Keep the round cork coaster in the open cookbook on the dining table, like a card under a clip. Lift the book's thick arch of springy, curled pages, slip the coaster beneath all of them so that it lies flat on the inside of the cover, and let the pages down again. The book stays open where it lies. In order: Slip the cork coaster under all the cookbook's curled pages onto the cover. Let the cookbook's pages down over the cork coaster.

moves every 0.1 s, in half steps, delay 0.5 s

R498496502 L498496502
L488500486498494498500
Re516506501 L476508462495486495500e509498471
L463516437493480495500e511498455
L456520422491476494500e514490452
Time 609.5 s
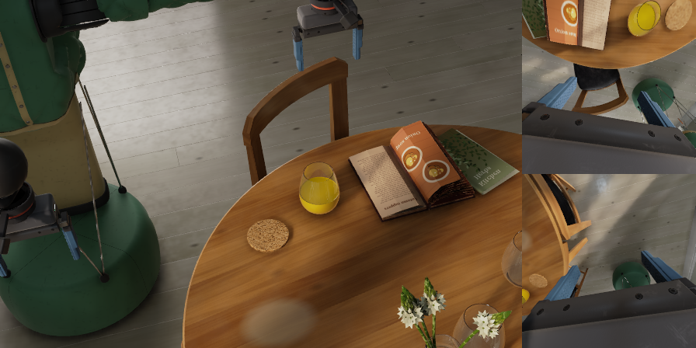C544 R384725440500600500403500477110e261686469 L511717558500600500403500477110e495716671

R498498502 L451522415489472492500e512478449
L452524417487472492500
L450522417487472492500
L450524419489472492500
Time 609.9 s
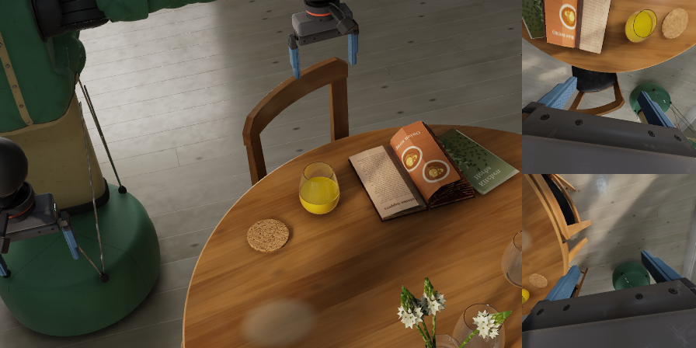C544 R384725440500600500403500477110e261686469 L508719553502600498404501470110e496716669

L449524415489472492500
L452524417487472492500e505442432
L452528417487472492500e505440430
L454530422487474494500e501440427
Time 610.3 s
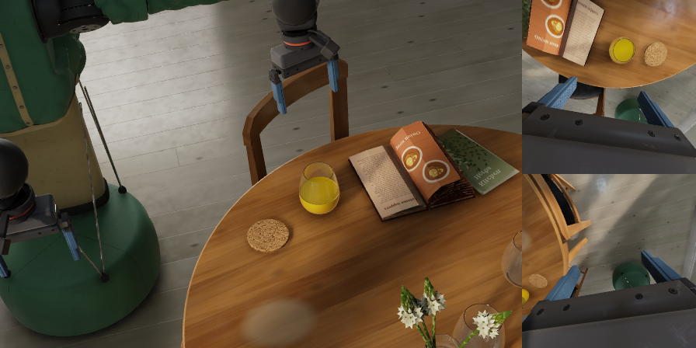C544 R384725440500600500403500477110e261686469 L499724534509599491413504452110e499712659

L456542430489476494500e498442425
L461550437491476494500e497450429
L468560448491480494500e496464435
L472572457493484495500e494464436
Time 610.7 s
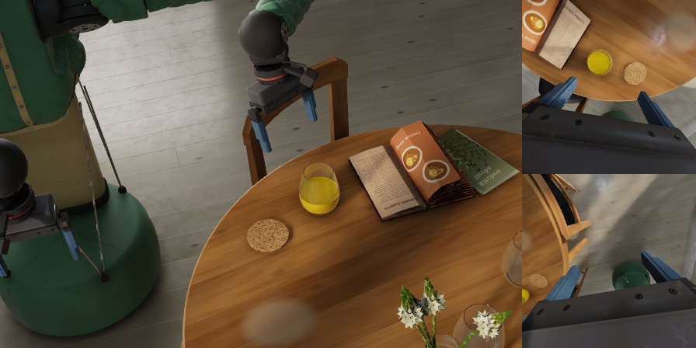C544 R384725440500600500403500477110e261686469 L489731516517598486426504433110e500702647

L482576473494490497500e494474448
L492576489496494497500e496490461
L496582499496494497500e497488469
L498580502e497490469
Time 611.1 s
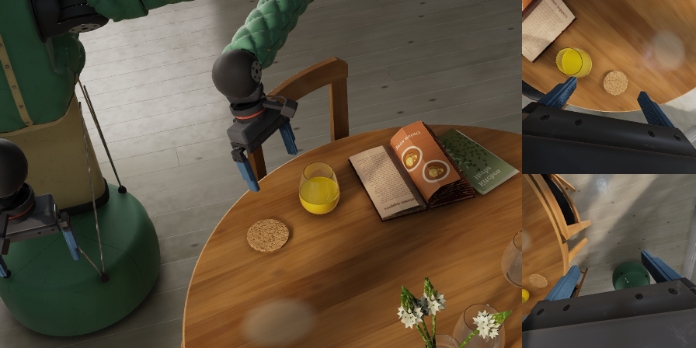C544 R384725440500600500403500477110e261686469 L480741501524596484439502421110e500691634

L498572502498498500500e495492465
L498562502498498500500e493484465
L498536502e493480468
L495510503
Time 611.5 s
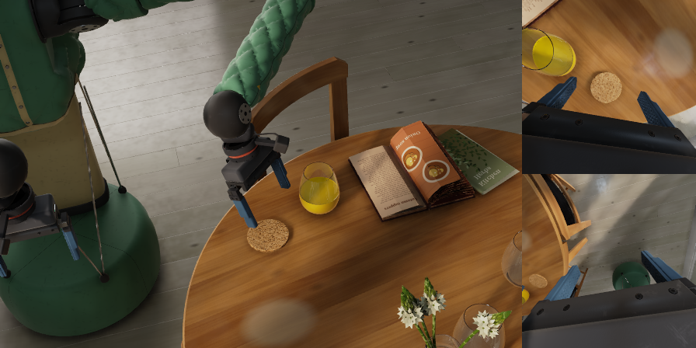C544 R384725440500600500403500477110e261686469 L477759496528594483446501416110e500686625

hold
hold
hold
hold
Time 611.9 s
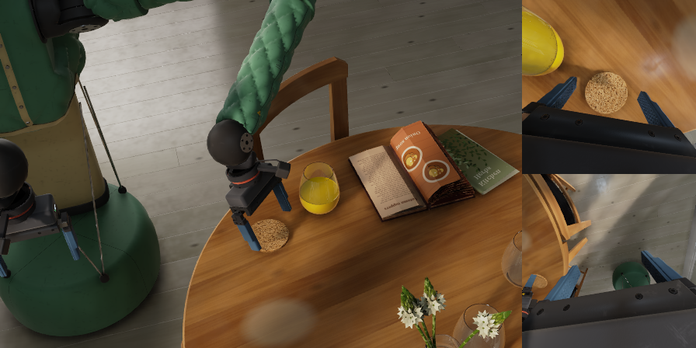C544 R384725440500600500403500477110e261686469 L477774495529594482447500415110e499684621

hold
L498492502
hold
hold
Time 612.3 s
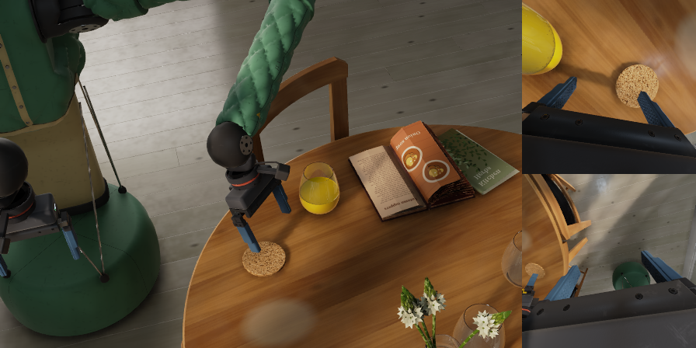C544 R384725440500600500403500477110e261686469 L477775496529594482447500415110e499683620

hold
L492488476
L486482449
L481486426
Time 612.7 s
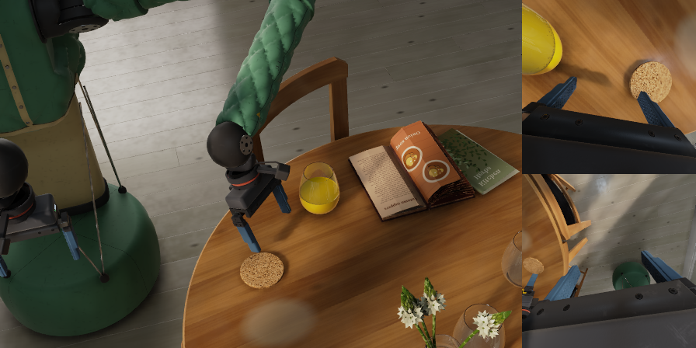C544 R384725440500600500403500477110e261686469 L477774496529594482447500415110e499683620

L481498414e466452383
L484504423e461450388
L488506447e469470416
L494500475
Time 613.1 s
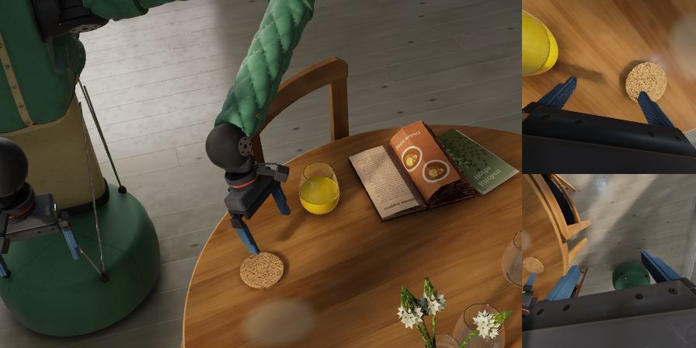C544 R384725440500600500403500477110e261686469 L476773492529594482447500415110e498681618

hold
R499496504
hold
L498498502
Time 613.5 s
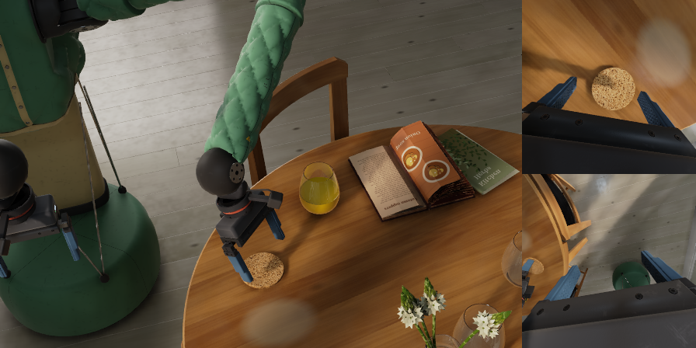C544 R384726440500600500403500477110e261686469 L473774475529594482447500415110e492670598

L498502502
R496496501 L498506502
L498506502
L498506502
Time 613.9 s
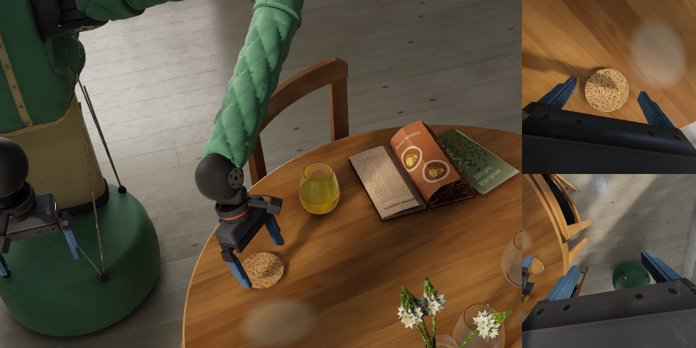C544 R384725440500600500403500477110e261686469 L473774473529594482447500415110e490669594

L498506502
L497506504
L497506504e492498476
L498506502e488492472
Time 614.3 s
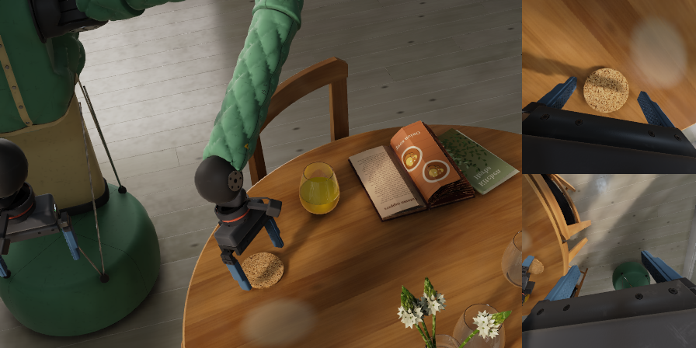C544 R383725440500600500403500477110e261686469 L473776473529594482447500415110e490669593

R498496502 L498506500e487488470
L500506502e486490471
L500506502
L498496502
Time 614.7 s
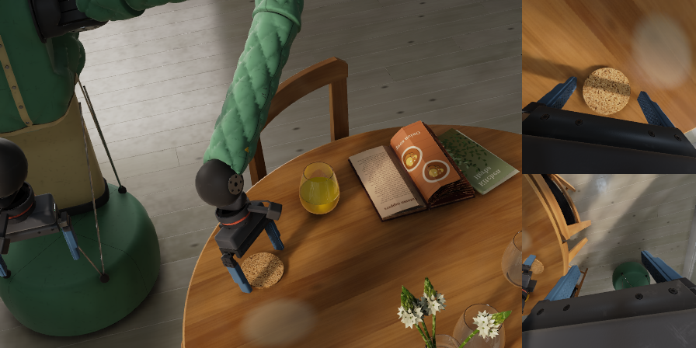C544 R384725440500600500403500477110e261686469 L473778473529594482447500415110e490670593

hold
hold
hold
hold
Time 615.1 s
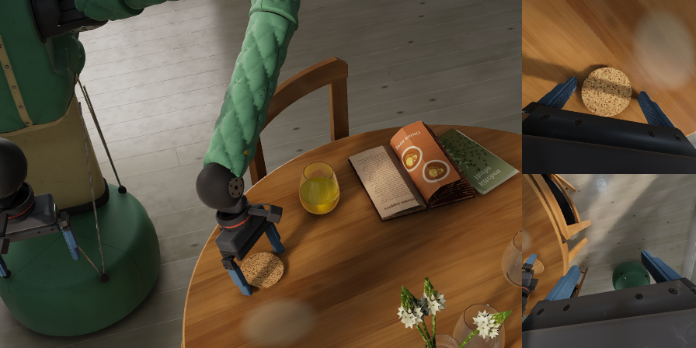C544 R383725440500600500403500477110e261686469 L473780473529594482447500415110e488666590

hold
L500496502500500500460
L499496504500500500460
L497496504500500500460
L498496502500500500460
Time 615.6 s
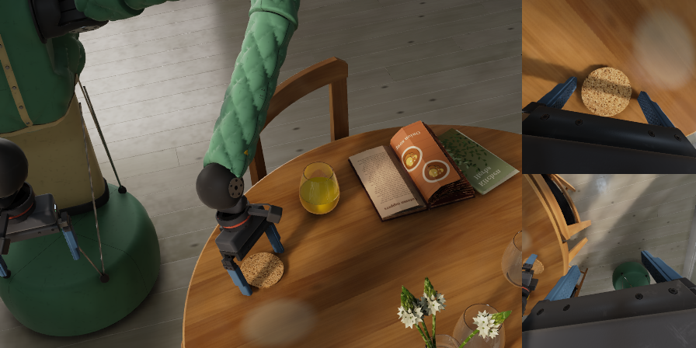C544 R384725440500600500403500477110e261686469 L473780473529594482447500415110e488666590

L498496502500500500490
L498496502500500500490
L498496502500500498490
hold
hold
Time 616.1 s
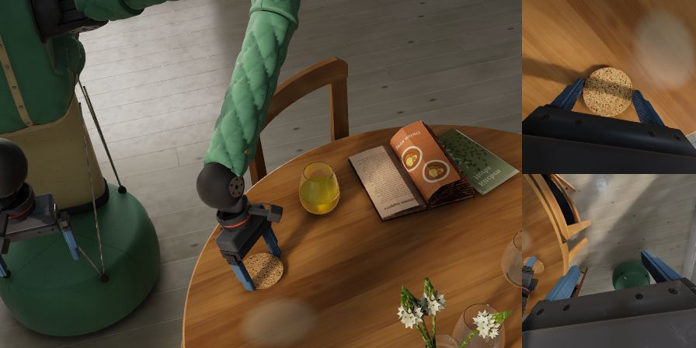C544 R384725440500600500403500477110e261686469 L473780473529594482447500415087e488666591

hold
hold
L503470507
L506440511500502500500
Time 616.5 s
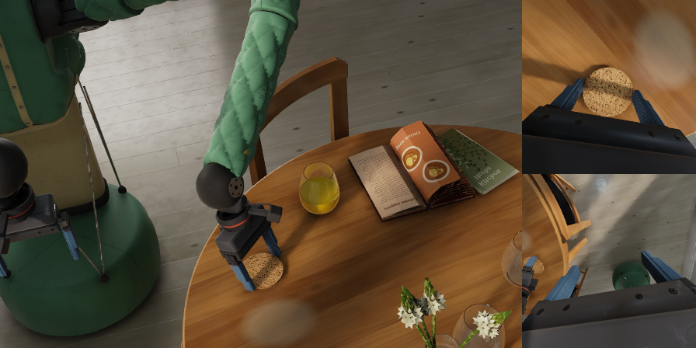C544 R384725440500600500403500477110e261686469 L473780473529594482447500415087e488666590

L508414515500504500500
L511402520500506500500e508490540
L520400529500508500500e514498553
L528408539500510500500e515504561
L540426555500512500500e519520574
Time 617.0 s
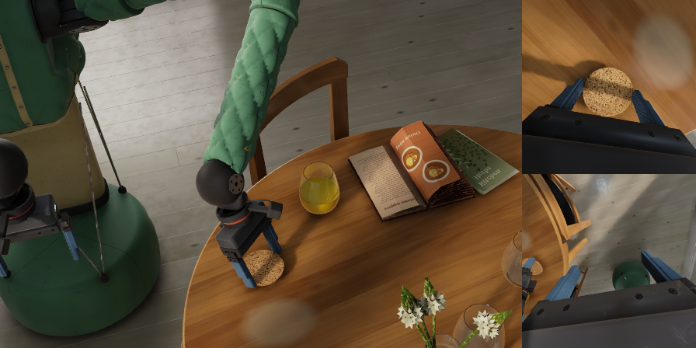C544 R384725440500600500403500477110e261686469 L473776474529594482447500415087e488665592

L550446569502514500500e525540587
L558466578502516500500e526562591
L562482583500516498500e525582597
L562494583500516498500e522600593
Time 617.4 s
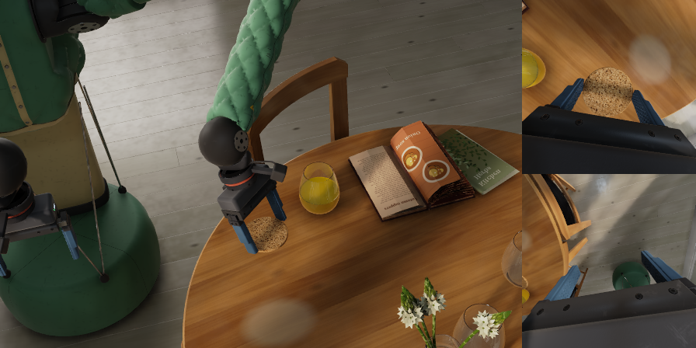C544 R383725440500600500403500477110e261685469 L477756479528594480442500418087e491662605

L560496580502516500500
L556498578502516500500
L555500576500516498500
L555500578500516498500e491640559
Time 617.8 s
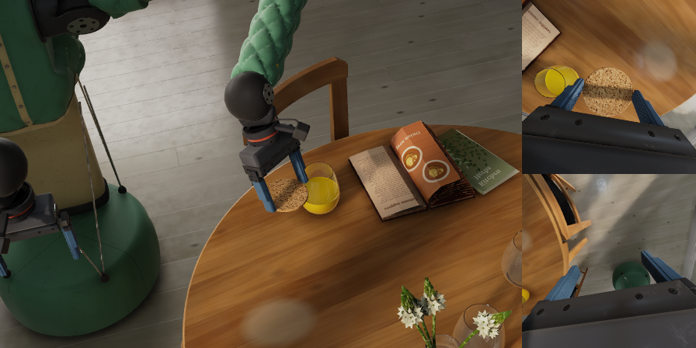C544 R384725440500600500403500477110e261686469 L489746494525594477433500426087e497672627

L558498582502516498500e482624550
L561498585502516498500e476610547
L561496585500516498500e473594540
L563498587500516500500
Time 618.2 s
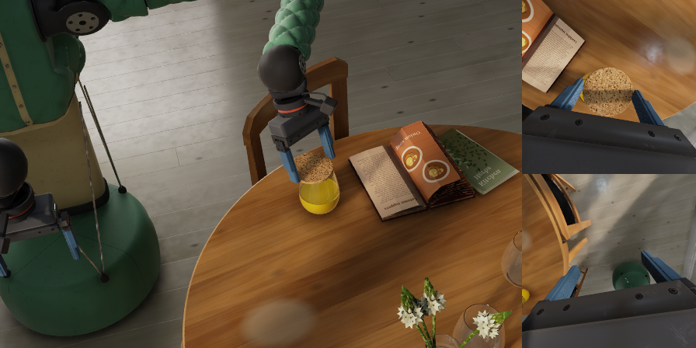C544 R384725440500600500403500477110e261686469 L502746511522594474424499435087e500700649

R498496502 L563496585502516500500
L565496585502516498500
L563496585500516498500
L561496585500516498500e479530527
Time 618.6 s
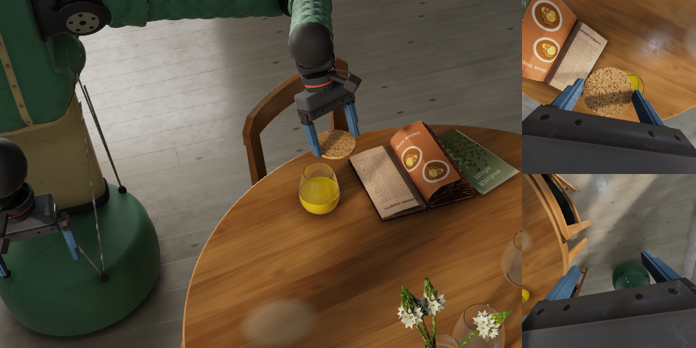C544 R384725440500600500403500477110e261686469 L515746528519594471416499445087e496732662

L563496587502518498500
L563496587500518498500
L562500583500516500500
L559514576502516500500
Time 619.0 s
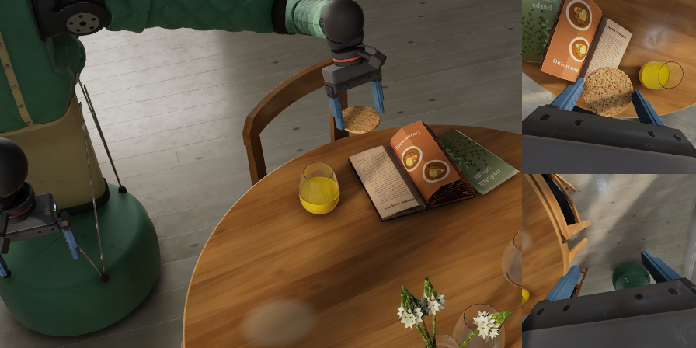C544 R384725440500600500403500477110e261686469 L528746547515594469410499456087e489751670

L552534565502516498500
L542554543500512498500e485514518
L527572521500508500500e485516516
L514580502e486518510
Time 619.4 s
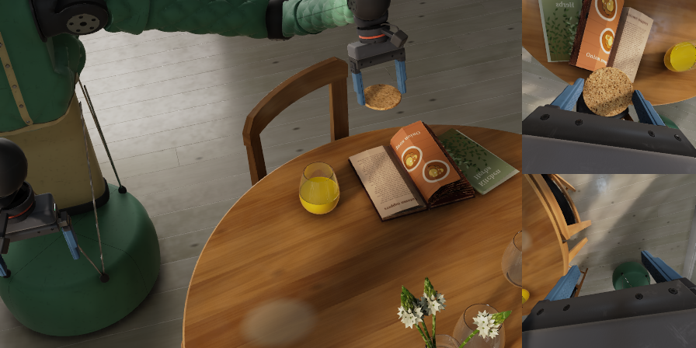C544 R384725440500600500403500477110e261686469 L542746565511594467405500469087e483759676

L507582495500504498500e487522506
L503572492e489518502
L503562492500502500500
L501538496
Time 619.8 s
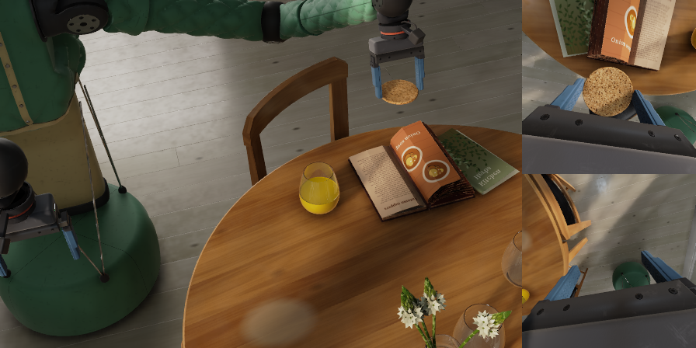C544 R384725440500600500403500477110e261686469 L553756577507594466402499479087e479764681

L498514500
hold
hold
L498494500
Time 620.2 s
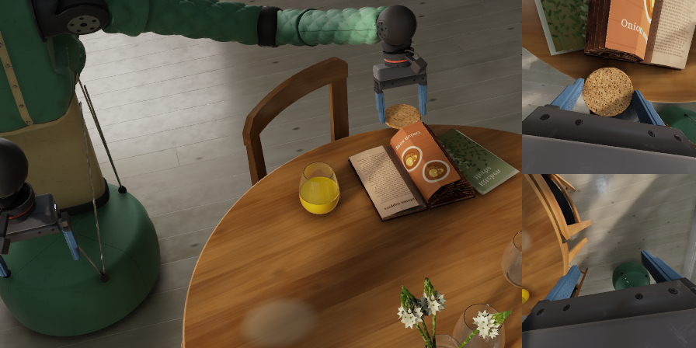C544 R384725440500600500403500477110e261686469 L555773575506594467402500481087e476769683

L504494488
L508494477
L506496473
L506494475
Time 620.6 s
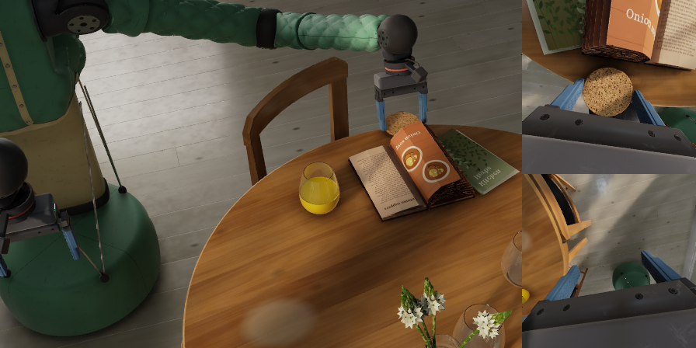C544 R384725440500600500403500477110e261686469 L555777575506594467402500482087e475770683

L509488481
L512484488
L523480496
L530478501
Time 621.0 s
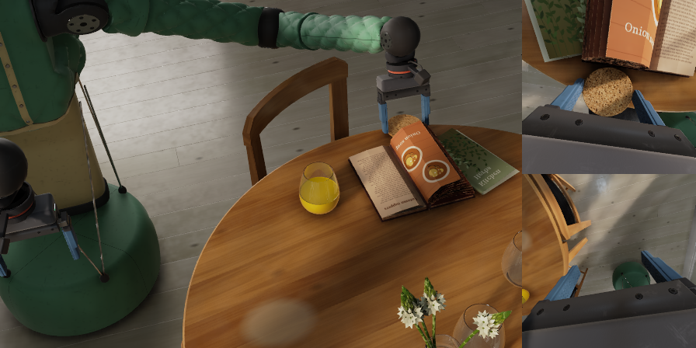C544 R384725440500600500403500477110e261686469 L556777571506594467402500482087e477769681

L532474503
L528470502
L512462498498502498500
L497458495498504498500
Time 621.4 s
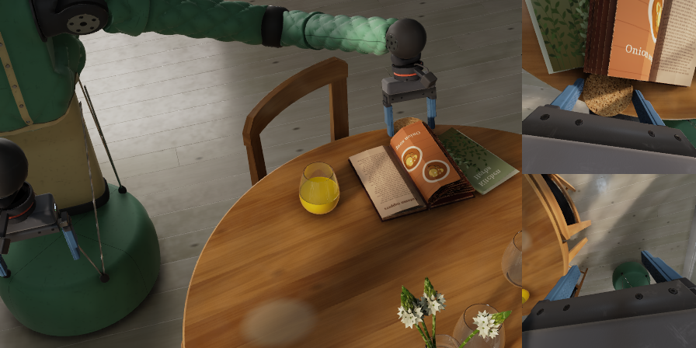C544 R384725440500600500403500477110e261686469 L559775568506594467402500482087e480766678

L481460495500506500500
L469468493500506500500e509484497
L461476490500506500500
L457482489500506500500
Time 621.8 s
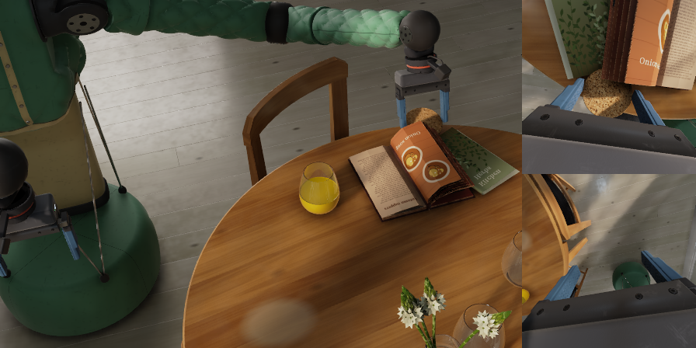C544 R384725440500600500403500477110e261686469 L566770568506594467402500482087e483761675

L457486489500506502500
L463490490498506502500
L477492494
L490494500500502500500
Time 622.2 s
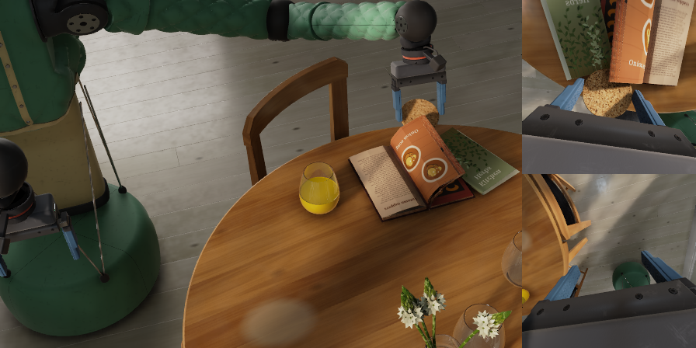C544 R384725440500600500403500477110e261686469 L562764566505594466401501486087e484759675

hold
L498496502
L502498502500502500500
L521504507500512500500
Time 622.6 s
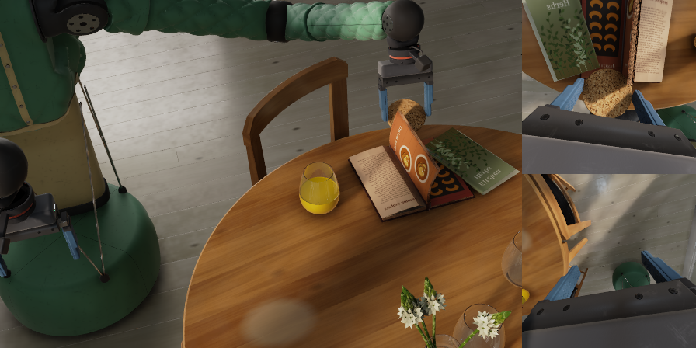C544 R384725440500600500403500477110e261686469 L554762564503594466400500490087e483760675

L545512511500524500500
L561518514500532500500
L565518514498534500500
L556514503498536498500
